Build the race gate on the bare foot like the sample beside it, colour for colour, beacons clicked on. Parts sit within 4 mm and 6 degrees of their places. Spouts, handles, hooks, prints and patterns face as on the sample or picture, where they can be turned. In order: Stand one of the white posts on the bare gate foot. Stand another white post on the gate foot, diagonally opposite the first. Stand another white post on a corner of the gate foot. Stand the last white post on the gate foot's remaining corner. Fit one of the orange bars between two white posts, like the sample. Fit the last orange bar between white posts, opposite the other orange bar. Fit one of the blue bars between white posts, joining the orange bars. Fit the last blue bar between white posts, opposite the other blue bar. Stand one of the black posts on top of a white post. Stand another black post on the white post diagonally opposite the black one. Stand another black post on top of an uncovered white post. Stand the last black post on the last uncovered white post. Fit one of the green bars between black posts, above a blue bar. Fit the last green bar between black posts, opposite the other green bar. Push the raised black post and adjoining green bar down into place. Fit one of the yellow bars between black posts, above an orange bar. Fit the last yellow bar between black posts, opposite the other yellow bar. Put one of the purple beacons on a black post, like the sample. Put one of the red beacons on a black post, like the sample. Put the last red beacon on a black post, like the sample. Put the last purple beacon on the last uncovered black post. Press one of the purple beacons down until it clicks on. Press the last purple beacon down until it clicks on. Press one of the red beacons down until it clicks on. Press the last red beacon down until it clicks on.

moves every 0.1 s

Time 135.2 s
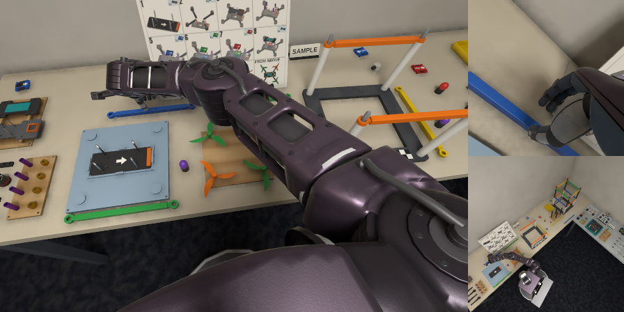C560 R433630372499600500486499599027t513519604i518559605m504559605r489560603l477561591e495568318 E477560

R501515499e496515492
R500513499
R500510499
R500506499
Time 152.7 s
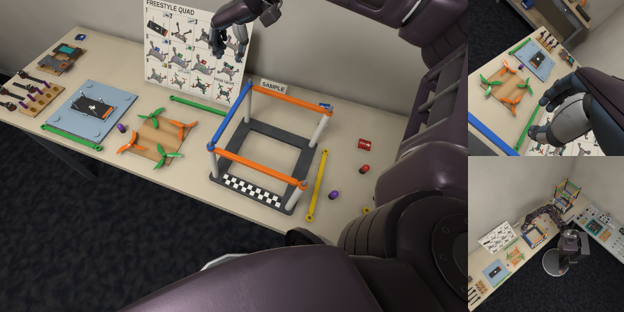C560 R496578357500600500406500535028t513519605i517560606m504559606r490559602l477561591e575545319 E477560

hold
hold
hold
hold
B499498496
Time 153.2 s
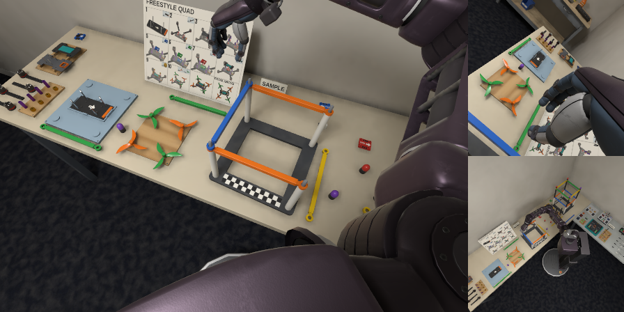C560 R496578357500600500406500535028t513519605i517560606m504559606r490559602l477561591e575545318 E477560

B496494486
B492490474
B489485463
B485480452
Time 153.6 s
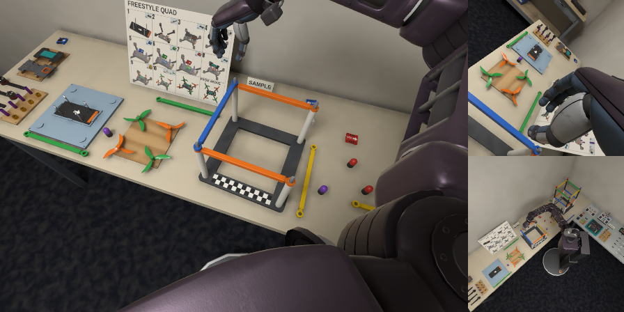C561 R496578357500600500406500535028t513519605i517560606m504559606r490559602l477561591e576544318 E477560

B482477443
B480474435
B478472430
B476470424
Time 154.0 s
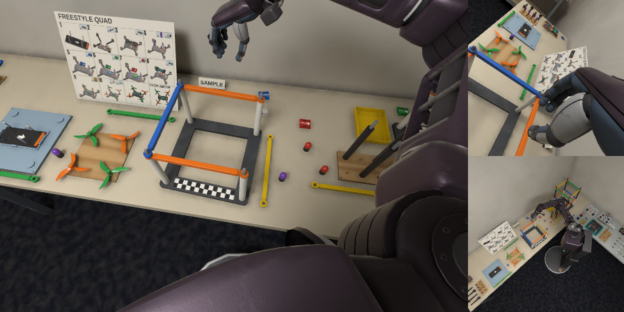C561 R496578357500600500406500535028t513519605i517560606m504559606r490559602l477561591e580544316 E477560

B475469421
B475468419
B474468419
B475470422
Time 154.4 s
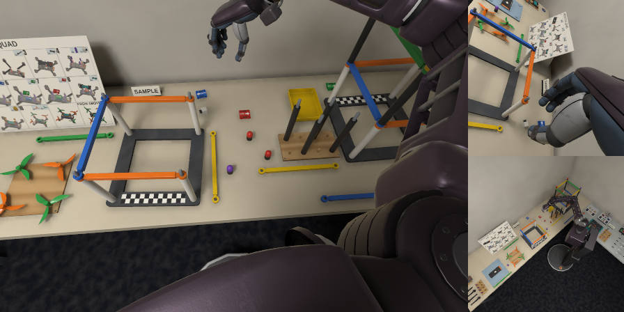C561 R496578357500600500406500535028t513519605i517560606m504559606r490559602l477561591e580544315 E477560

B476471426
B478473431
B481475438
B484479447
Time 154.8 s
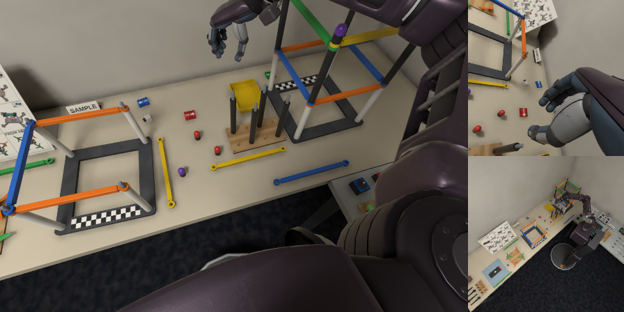C560 R496577357500600500406500535028t513519605i517560606m504559606r490559602l477561591e578544317 E477560

B487483458
B490487468
B494491479
B498496490
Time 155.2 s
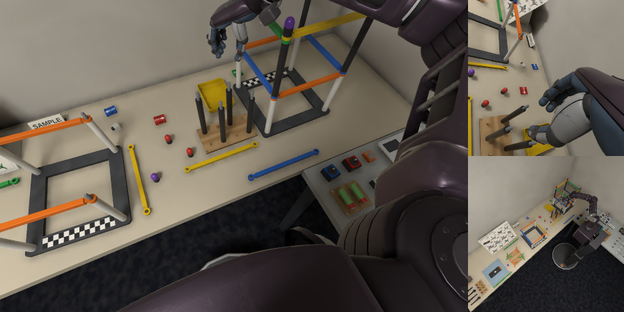C560 R495577357500600500406500535028t513519605i517560606m504559606r490559602l477561591e574544319 E477560

hold
hold
hold
hold
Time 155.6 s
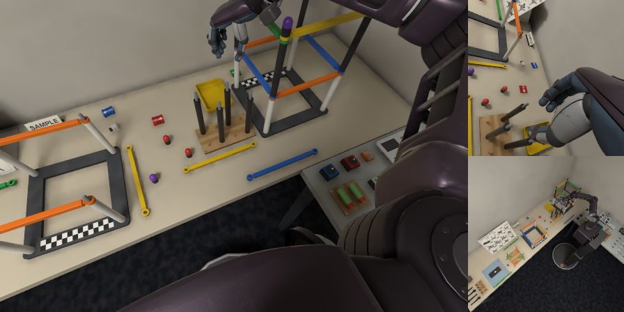C560 R496578357500600500406500535028t513519605i517560606m504559606r490559602l477561591e576544318 E477560

hold
hold
hold
hold
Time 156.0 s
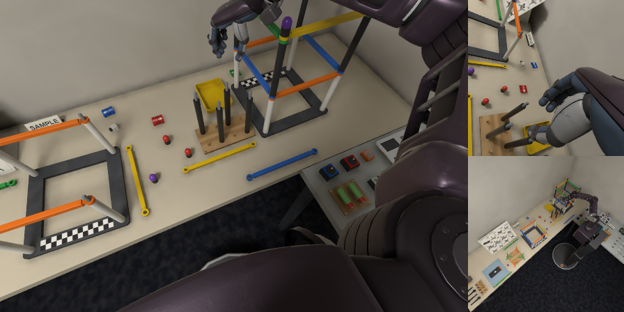C560 R496577357500600500406500535028t513519605i517560606m504559606r490559602l477561591e575544318 E477560

R504509497500503500500
R510520495500506500500
R518534492500510500500
R523542490500512500500
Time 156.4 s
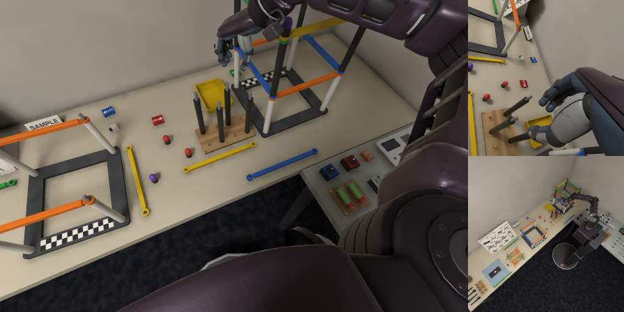C560 R500585355500600500409500542028t513519605i517560606m504559606r490559602l477561591e579547316 E477560

R526549489500514500500
R526552489500515500500
R526553488500515500500
R527553488500515500500
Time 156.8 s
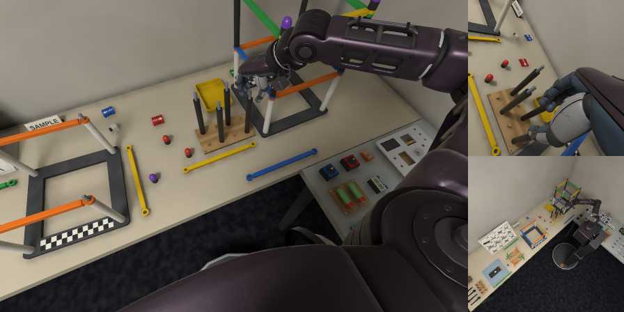C560 R510605352500600500419500559028t513519605i517560606m504559606r490559602l477561591e588553308 E477560

R527552489500515500500
R527553489500515500500
R526553489500515500500
R527553489500516499500
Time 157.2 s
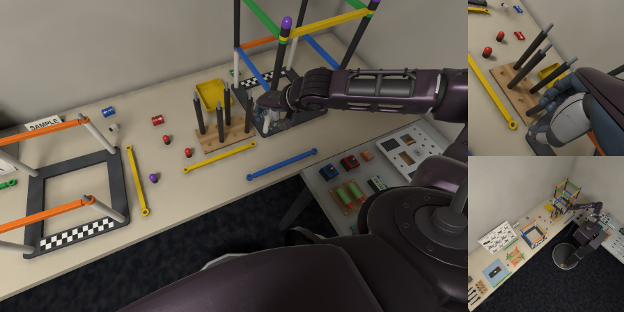C560 R520623348499600500431500572028t513519605i517560606m504559606r490559602l477561591e593558302 E477560

R527552489501516499500
R527551489501515500500
R526551490500515500500e499516496
R524548491500514500500e497518497
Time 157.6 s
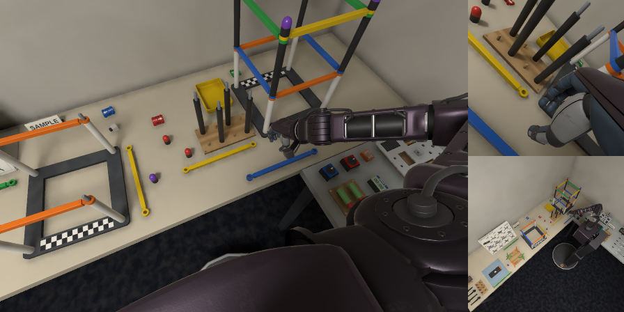C560 R532647343500600500450500587028t513519605i517560606m504559606r490559602l477561591e593564299 E477560

R518538493501511500500e497515498
R513527494501508500500
R507514496500505499500
hold
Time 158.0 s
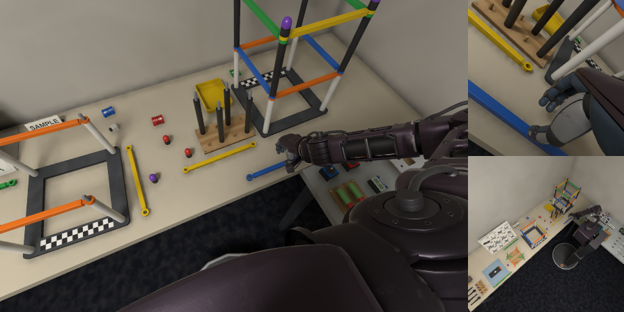C560 R538659341500600500461500592028t513519605i517560606m504559606r490559602l477561591e592569298 E477560

hold
hold
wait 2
R499499501
hold
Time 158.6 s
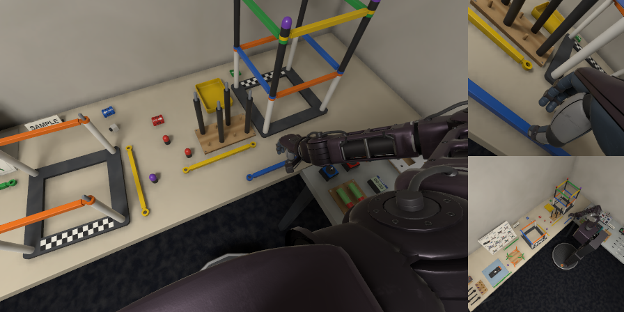C560 R538659341500600500461500592028t513519605i517560606m504559606r490559602l477561591e592569298 E477560

hold
hold
R499507499
R499514499
R499519500500499500500
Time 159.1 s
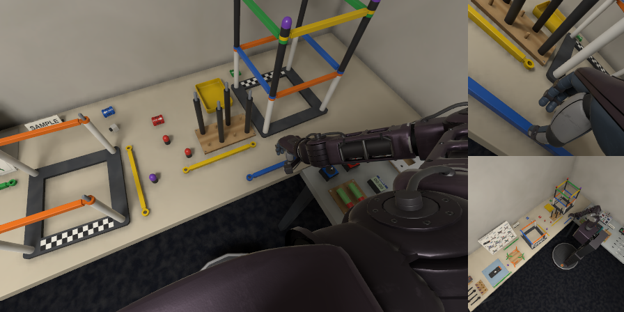C560 R538661341500600500461500592028t513519605i517560606m504559606r490559602l477561591e591571299 E477560

R499518500
R499517499
R500515499
R500513500
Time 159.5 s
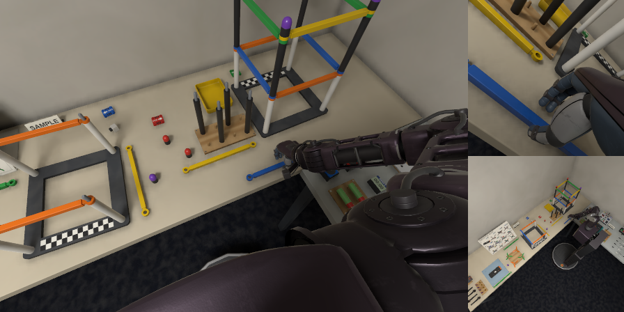C560 R538668341500600500460500592028t513519605i517560606m504559606r490559602l477561591e589576299 E477560

R499511500
hold
hold
R500500499
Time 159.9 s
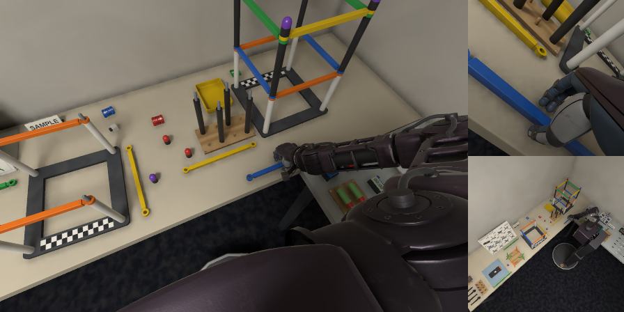C560 R538671341500600500460500592028t513519605i517560606m504559606r490559602l477561591e588578299 E477560

hold
hold
Rt500506500i500493500m500494500r500495500l500495500
hold
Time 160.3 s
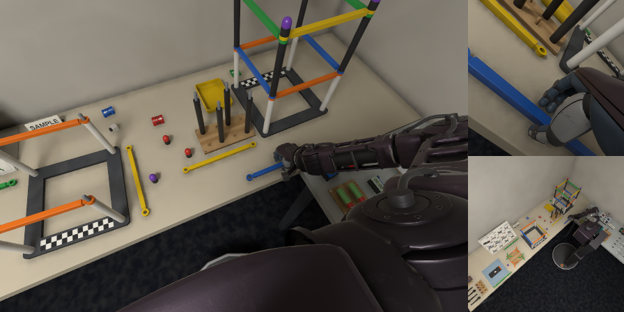C560 R538671341500600500460500592023t513521605i517557606m504557606r490557602l476559592e588578299 E477560

Ri500493500r500495500l500495500
Rt500505500i500493500m500494500r500495500l501495500
Rt500504500i500493500m500494500r500495500l501495500
Rt500504500i500492500m500494500r500495500l500495500
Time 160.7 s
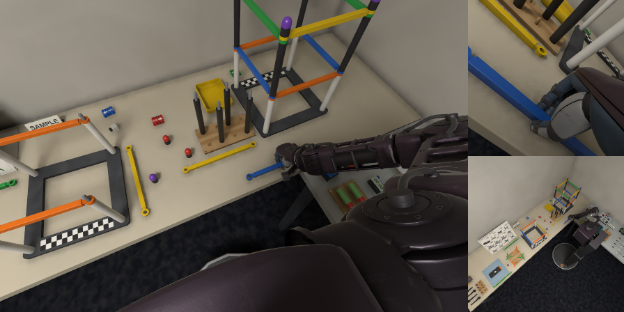C560 R538671341500600500460500592012t513526605i517550607m504550606r490551602l477553592e588578299 E477560

Rt499500500i500497499m500494500r500495500l500495500
R500500499t500506498i500495498m500499499r500492500l500492500
Rt501512496i500494497m500499498
Rt502518494i500492497m500499498r500497499
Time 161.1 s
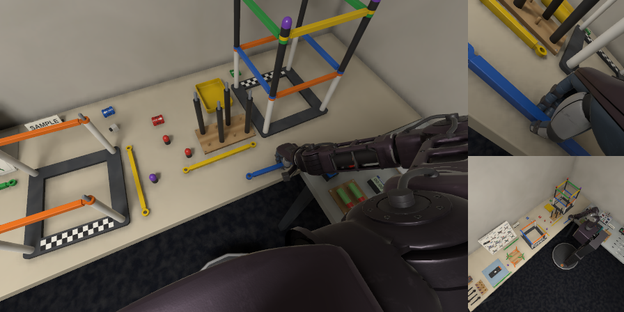C560 R538671341500600500460500592010t513525605i518548606m503548605r489546603l477546592e588578299 E477560

R499495500m500498499r501497499
R499487500t500516495i499491497r501497499
R498478499
R495470498501499501500i499490496r500496498
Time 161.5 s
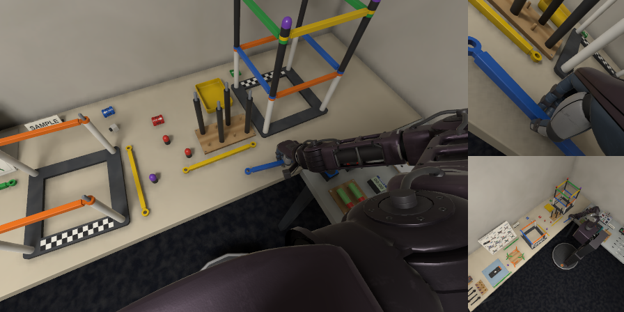C560 R538667341500600500460500592009t514527604i518549606m503548605r490546603l477544592e589575299 E477560

R489463497501496500500
R480457494500493500500
R470456491500489500500
R461457488500486500500
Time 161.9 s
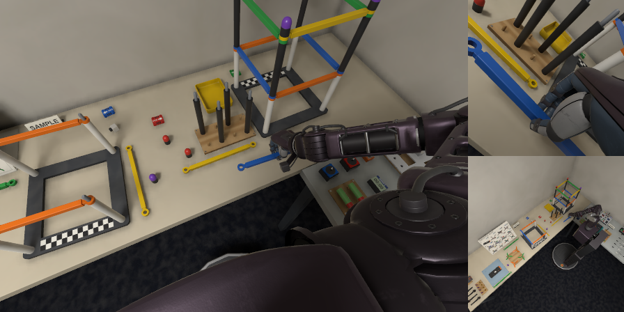C560 R531651339500600501453499588009t514527605i518549606m503548605r489546603l477544592e593567299 E477560

R455462487500484500500e493490513
R450467485499482500500e487496517
R448472485500481500500e482501520
R446475484500480500500t498515495
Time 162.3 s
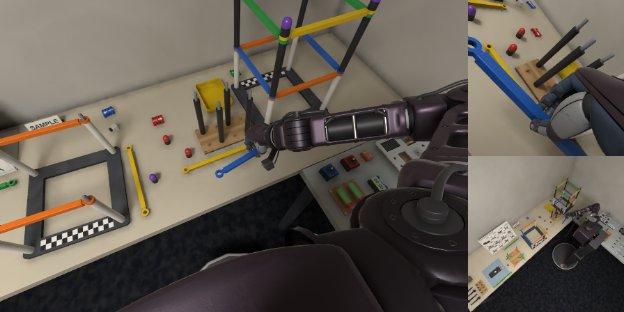C560 R510637333500600501431499572009t514527605i518549606m503548605r489546602l477544592e588565305 E477560

R445477484500480500500
R444478484499480500500
R443479484500480500500
R443480485500480500500
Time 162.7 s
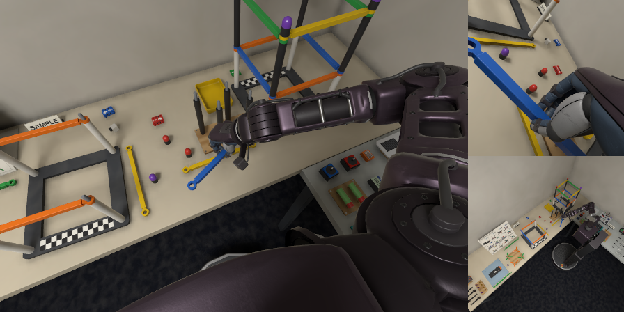C560 R491629328500600500416500554009t513527604i518549606m503548605r489546603l477544592e576567315 E477560

R443483486500480500500e454497527
R442485487500479501500e450495525
R441488489500479501500e447491523
R441489492500480500500e444491519
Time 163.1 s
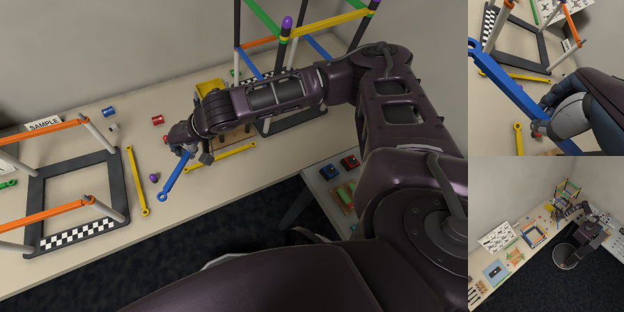C560 R465623322500600500403500524009t513527604i518549606m503548605r489546603l477544592e556566325 E477560

R440489494500481500500
R440488496500481500500
R440487498500482501500
R440487499500482501500
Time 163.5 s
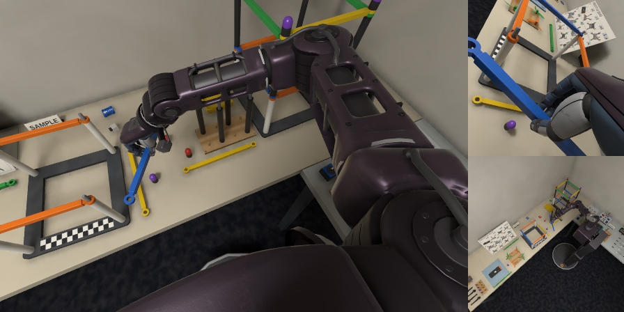C560 R445619322500600500400500502009t513527604i518549606m503548605r489546603l477544592e533561330 E477560

R440488500500483500500
R440487501501483500500
R441488501501483500500
R443488501501484501500
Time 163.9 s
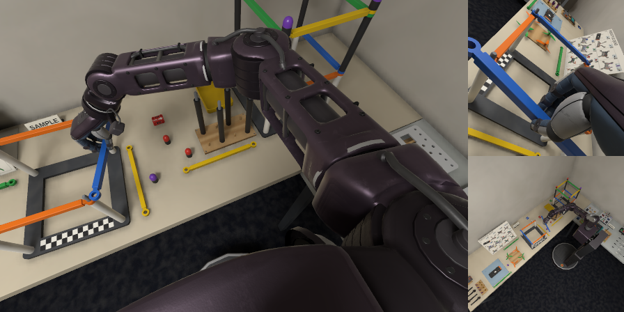C560 R419613323501600500403501476009t513527604i518549606m503548605r489546603l477544592e509560326 E477560

R451489500500486501500t498514495r501496498
R463491500501490501500
R478495500501494500500
R491498501501497500500
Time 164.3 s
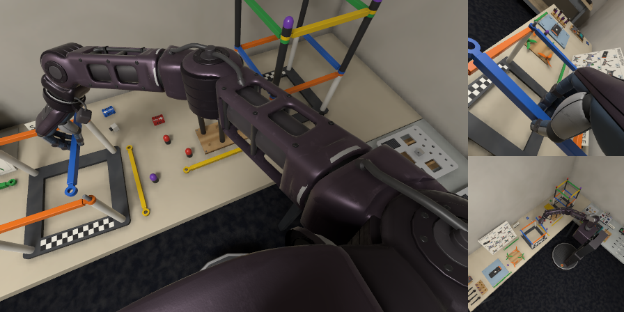C560 R406611323500600500407500463009t513526604i518549606m503548605r489546602l477544592e491561317 E477560

hold
R501500500
hold
hold
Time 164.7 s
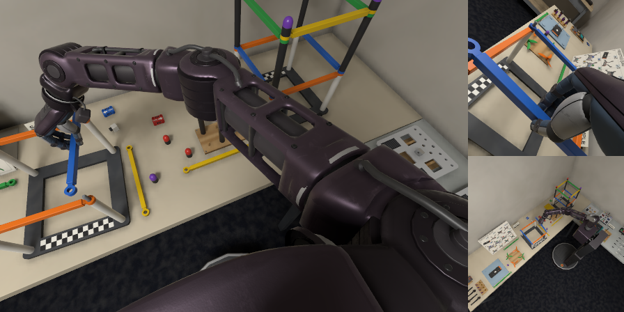C560 R406611323500600500407500463009t513526604i518549606m503548605r489546602l477544592e490561317 E477560

hold
R501500499
R501500498
R501500498
hold
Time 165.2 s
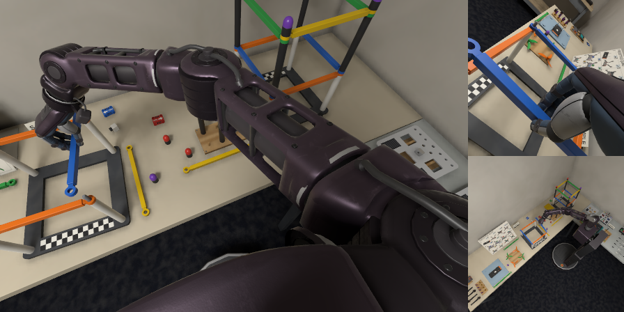C560 R406611323500600500407500463009t513526604i518549606m503548605r489546602l477544592e490561317 E477560

hold
hold
Rt497515495i500494498m500499500l500503500
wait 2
Rl501500499
hold
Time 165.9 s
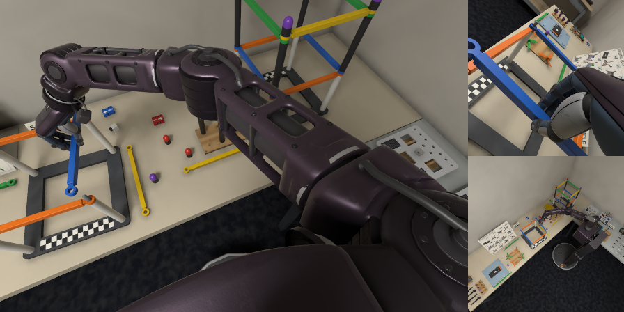C560 R406611323500600500407500463009t513527604i518549606m503549606r489546602l477546591e490561317 E477560

Ri499495498
hold
hold
hold
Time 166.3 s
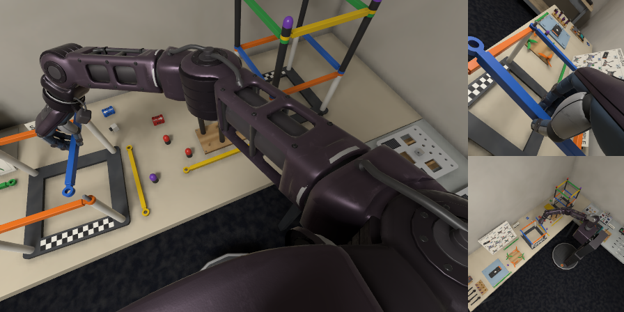C560 R406611323500600500407500463009t513528604i517550606m503549606r489546602l478546590e490561317 E477560

R499506498500496500500
R498513497500493500500
R497517496501492500500
R497515497501495500500
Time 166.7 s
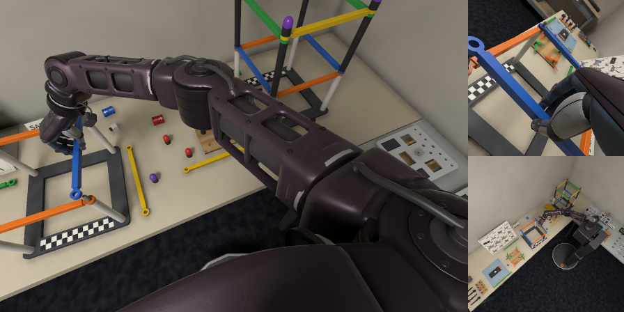C560 R405616322500600500410500456009t513528604i517550606m503549606r489546602l478546590e488564314 E477560

R499509498
R500503499500499500500
hold
hold
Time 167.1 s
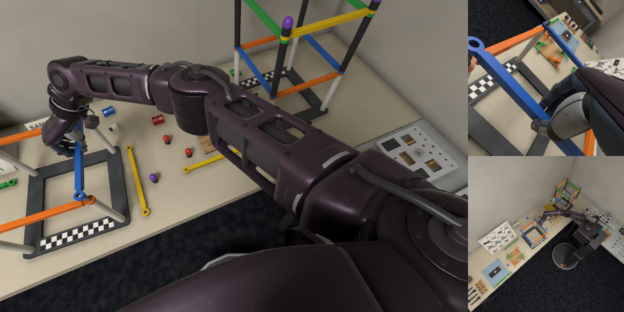C560 R405617322500600500411500454009t513528604i517550606m503549606r489546602l478546590e486565313 E477560

hold
R500500499500498500500
R500500499500497500500
hold
hold
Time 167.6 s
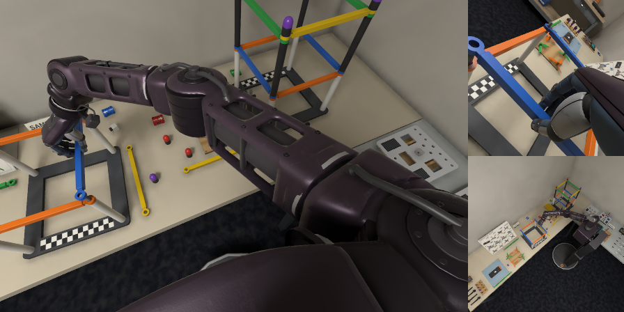C560 R405618322500600500412500452009t513528604i517550606m503549606r489546602l478546590e485565312 E477560

R501500499
hold
hold
R500499499501499500500
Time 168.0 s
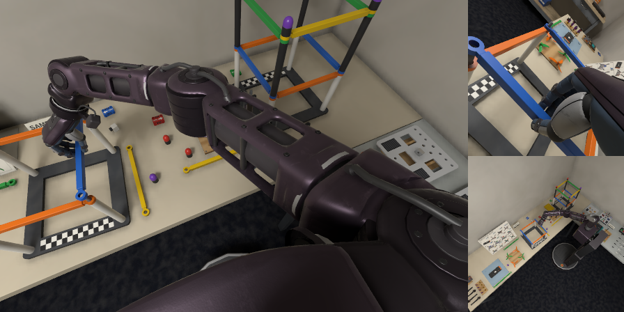C560 R405618322500600500412500452009t513528604i517550606m503549606r489546602l478546590e485565312 E477560

hold
R500500499
hold
R500501499
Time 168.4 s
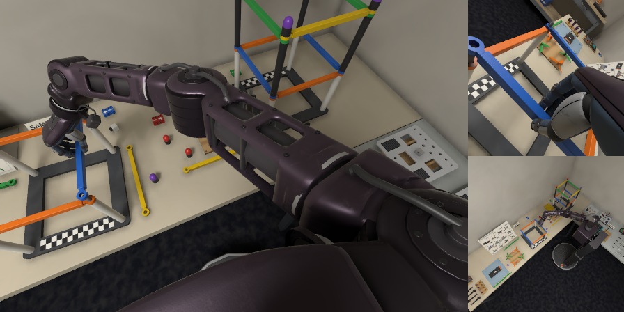C560 R405618322500600501413501451009t513528604i517550606m503549606r489546602l478546590e485565312 E477560

R500501499
R500501499
R500501499
R500501499
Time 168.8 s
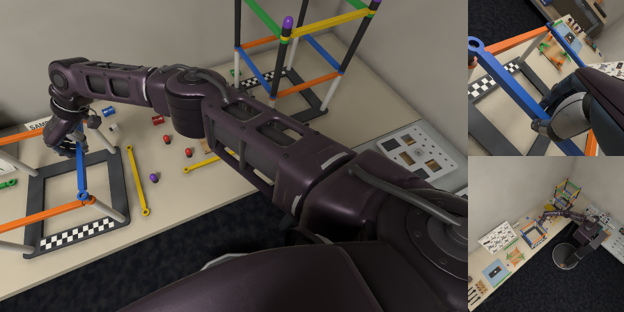C560 R405619323500600501413500451009t513528604i517550606m503549606r489546602l478546590e485566312 E477560

R501502499
R501502499
R500504499
R500505499
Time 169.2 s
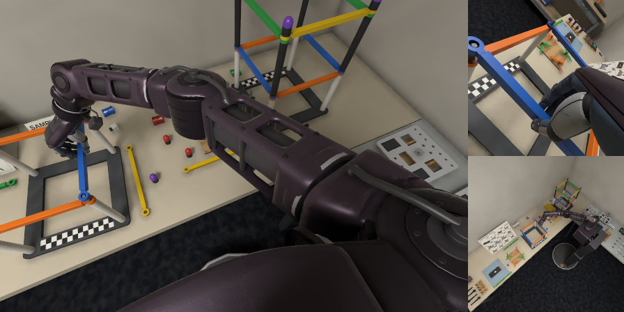C560 R405620323500600501413500451009t513528604i517550606m503549606r489546602l478546590e485566311 E477560

R500505499
R500505498
R500505498
R500505498
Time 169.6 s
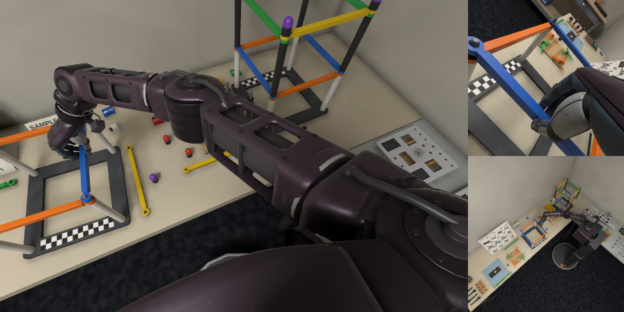C560 R405622322500600501413500451009t513528604i517550606m503549606r489546602l478546590e484568310 E477560

R500505499
R500505499
R500505499
hold
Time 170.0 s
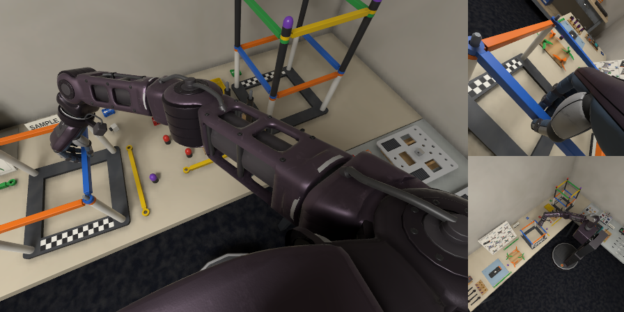C560 R405624322500600501413500451009t513528604i517550606m503549606r489546602l478546590e483569309 E477560

R500502499
R500499499
R500499499
hold
